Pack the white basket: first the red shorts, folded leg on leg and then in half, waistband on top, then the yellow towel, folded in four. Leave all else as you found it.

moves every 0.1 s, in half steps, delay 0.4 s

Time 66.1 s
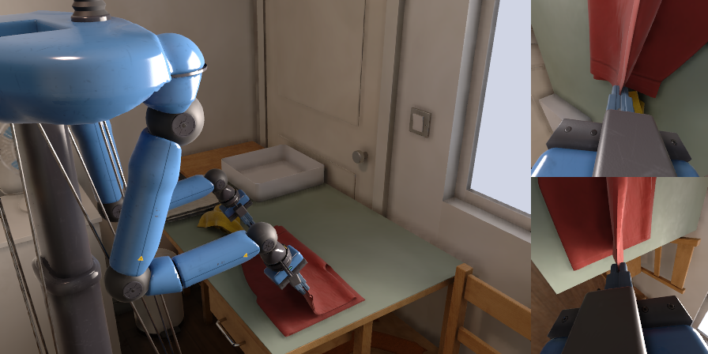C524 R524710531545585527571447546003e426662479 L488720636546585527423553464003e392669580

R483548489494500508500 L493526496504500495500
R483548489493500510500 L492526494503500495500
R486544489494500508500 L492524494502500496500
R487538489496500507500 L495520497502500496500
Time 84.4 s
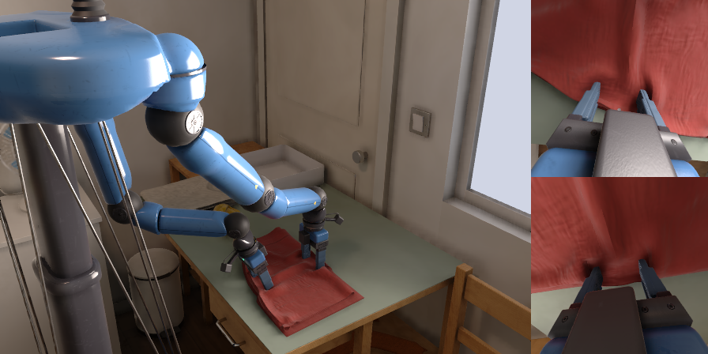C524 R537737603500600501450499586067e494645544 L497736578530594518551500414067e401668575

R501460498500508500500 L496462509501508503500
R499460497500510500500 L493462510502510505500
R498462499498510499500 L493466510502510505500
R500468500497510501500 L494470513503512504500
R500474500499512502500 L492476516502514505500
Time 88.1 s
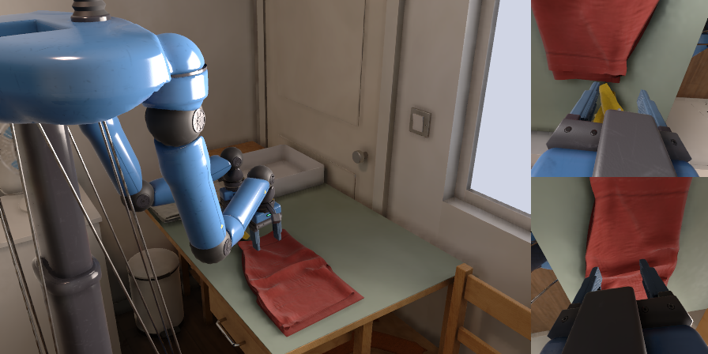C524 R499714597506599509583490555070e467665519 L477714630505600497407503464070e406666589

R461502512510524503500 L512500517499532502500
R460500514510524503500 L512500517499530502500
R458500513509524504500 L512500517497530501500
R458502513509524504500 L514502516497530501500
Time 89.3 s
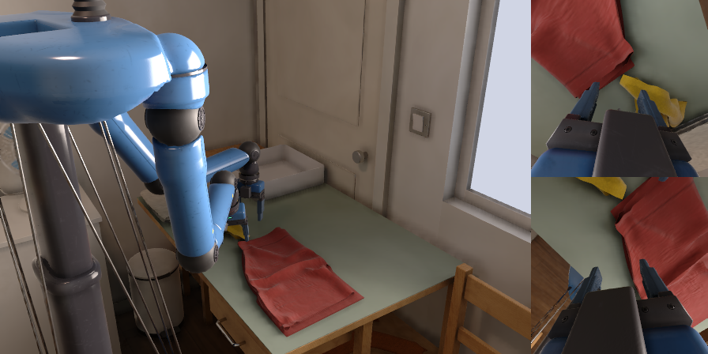C524 R474715605508597525600492501070e459667512 L486715641497599490405500532070e421658601

B500504496
B501511488
B501520478
L496500503 B501528470
B501535463
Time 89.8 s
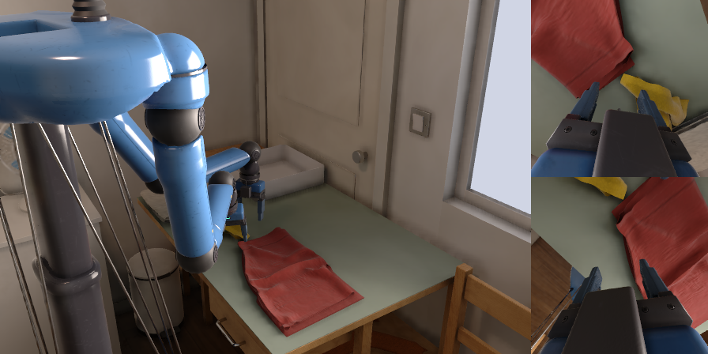C524 R473715605508597525600492500070e459668512 L486715642497599490406500533070e422658601

B502541456
B503546450
B504551445
B504554441
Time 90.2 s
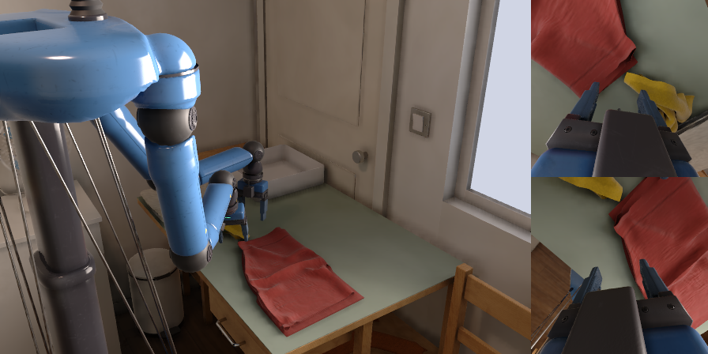C524 R474715607509596525600492494070e453668515 L488715642496599491408500539070e422658606

R501500503 B504557438
B504558437
B505558437
B505557438
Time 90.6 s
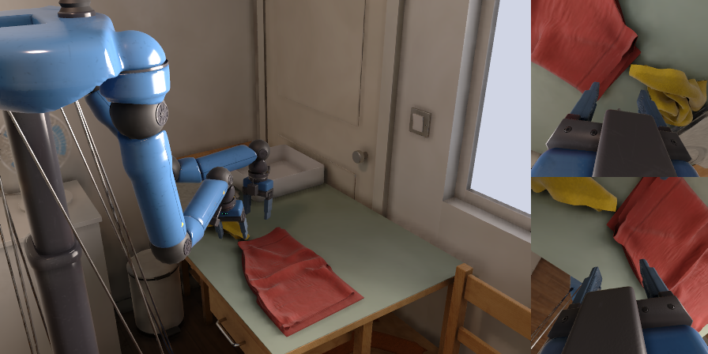C524 R473715612513596523598492480070e440668524 L493715645495599491415500552070e423658619

B504555440
B503552443
B503548447
B503543453
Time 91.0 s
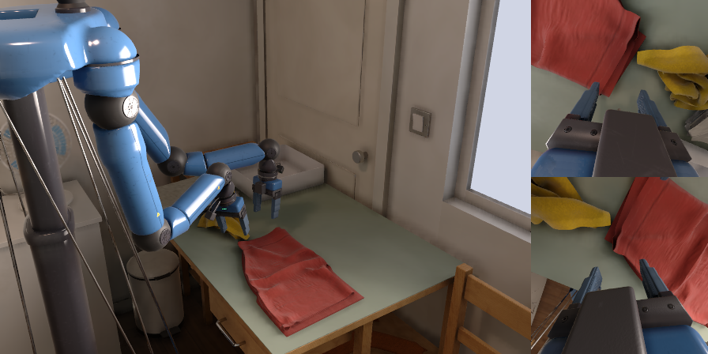C524 R475715619517596520592492461070e425668539 L501715648493599492426500567070e427658636

B502536460
B501530467
B501523475
B500515484
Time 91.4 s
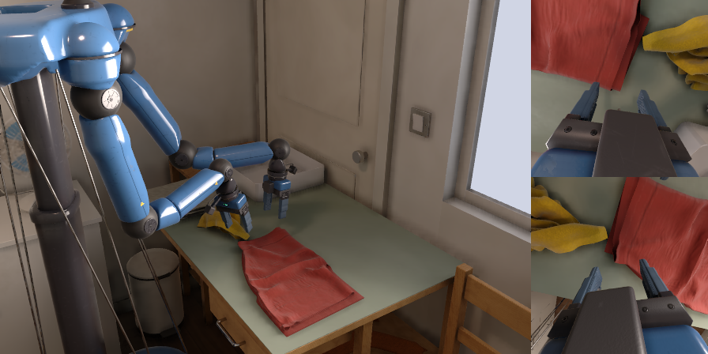C524 R478715625520597517584492446070e414668554 L508715648492599494439500579070e433658649

B500507492
hold
hold
hold
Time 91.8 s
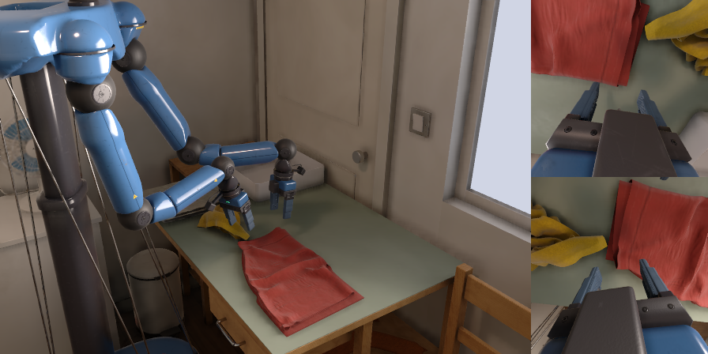C524 R480715628522597514577492437070e409668565 L512715648491599494448500585070e438658657

hold
hold
R500512504 L499512502
R503524504499500502500 L497524501
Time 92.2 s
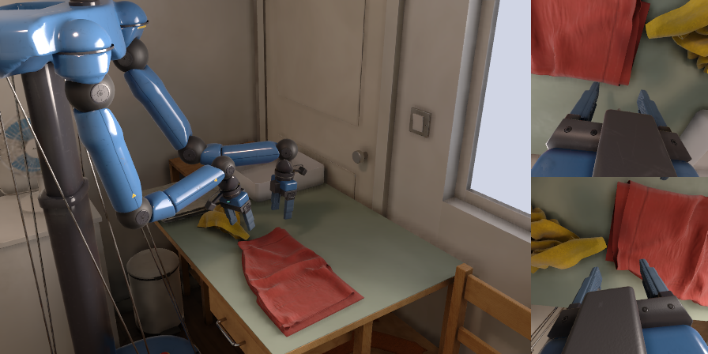C524 R480715628522597514577492436070e409668566 L513715648491599495449500586070e439658658

R503532504 L498532499
R505536504497500501500 L499538497
R504542506496500503500 L498544499
R505544509498500504500 L497546501
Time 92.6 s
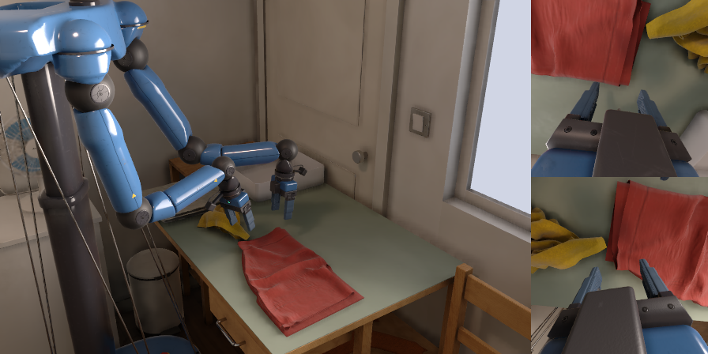C524 R480716628522597514577492436070e409667566 L513716648491599495449500586070e438658658

R505542509498500504500 L497544501
R504540506 L498540499
R503532504497500501500 L498534499
R501526503 L498526499
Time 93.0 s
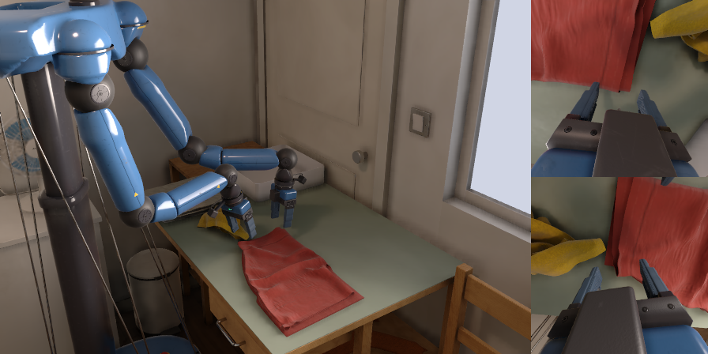C524 R481724629520597512577492436070e411667568 L513725647491599495449500586070e439658658

R501514503 L498514499
hold
hold
hold
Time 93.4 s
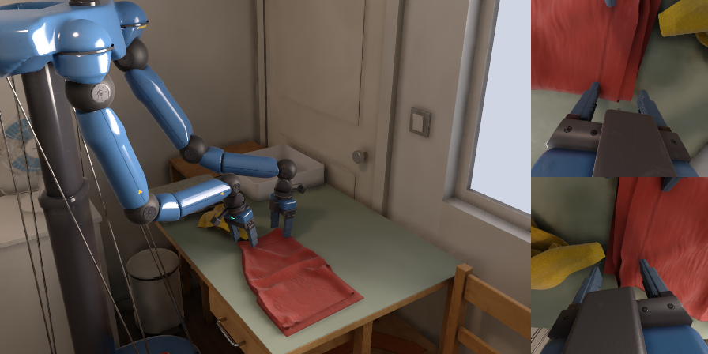C524 R482733631518598511577493436070e413666570 L512734648491599495449500586070e440657658

R500502500 L500502500
R500504500 L500504500
R500504500 L500504500
R500504500 L499504502
R500506500 L497504501
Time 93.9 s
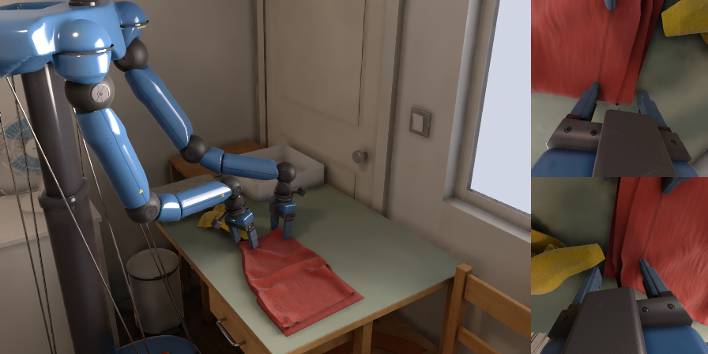C524 R482735631518598510577492436070e414666571 L512736647491599495449500586070e440657658

R500506500 L498504499
R500506500499500502490 L498504499499500502492
R501508498499500502490 L500504500
R502508496500500500490 L501502498500500500484
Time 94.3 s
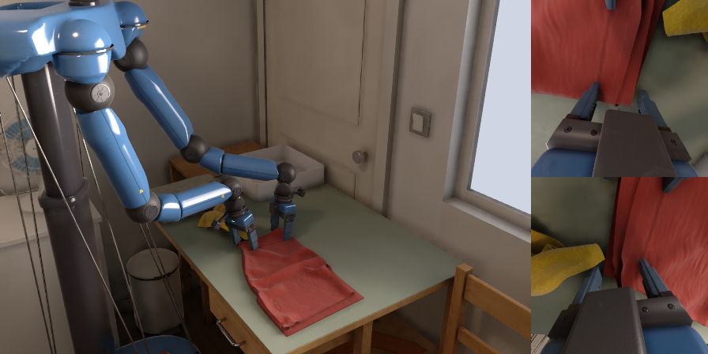C524 R482736631518598510577492436070e414666571 L512736648492599495449500586070e440657658

R504508497 L501502498
L501502498501500503480
R505506494498500499490 L501502498
R505506494500502500490 L504504497502500501490
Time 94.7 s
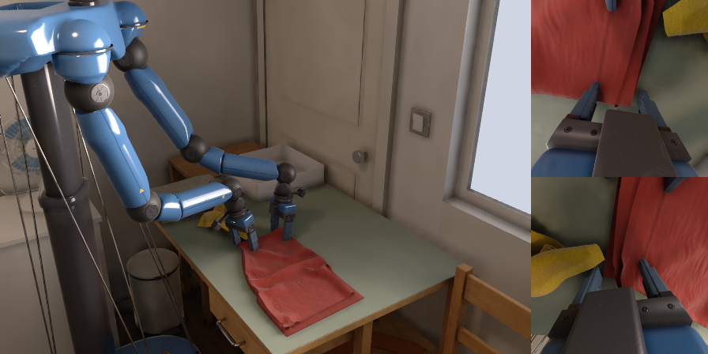C524 R482737631518598510577493437070e415666571 L512737647491599494449501586070e441657658

R504506495500502500490 L504506497500500500490
R502506496500500500490 L501506498500500500492
R501506498500500500490
R501506498500500500490 L500504500502500501492
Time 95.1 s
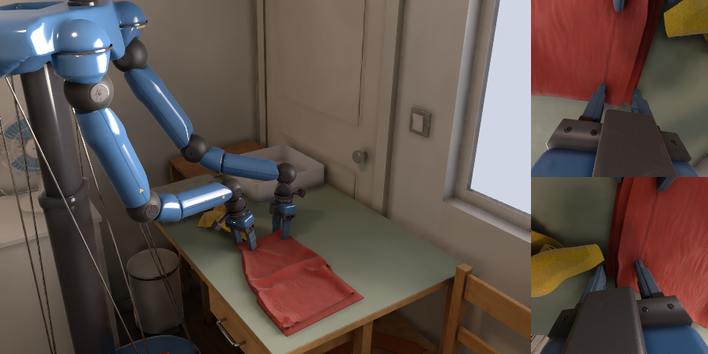C524 R483737631518598511577493437052e415666571 L512737647491599494449500586047e441656658

R499506497499500502490 L500506500
R499506497501500503490 L500508500499500502490
R498506499501500503490 L501506498499500502490
R498506499500500500490 L500506500502500501492
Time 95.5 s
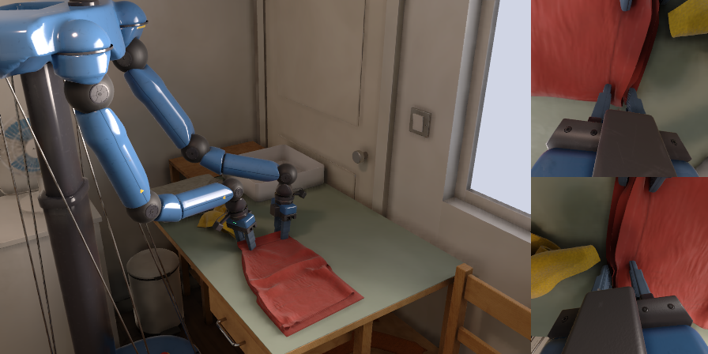C524 R484737630518598510577492436034e415666571 L513737646492599494449501586030e441656657

R501508498499500502492 L501506498
R501506498501500503492 L501508498500500500492
R500508496501500503495 L501506498500500500495
R498508495499500502495 L501506498499500502495
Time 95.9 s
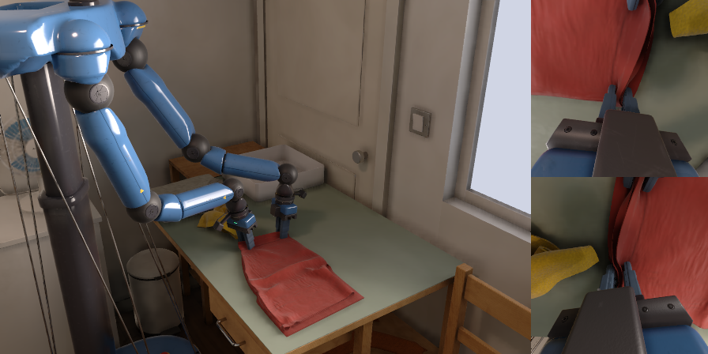C524 R484737630518598510577492436017e415666571 L513737646491599494449501586016e442656657

hold
L501506498500500500500
hold
R495510496
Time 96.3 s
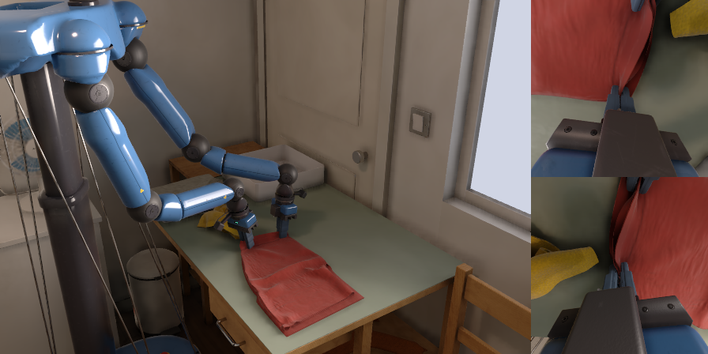C524 R485736630519598511577492436008e415665571 L513737646492600495449500586006e442656657

hold
hold
hold
R496500494499502502500 L502494496
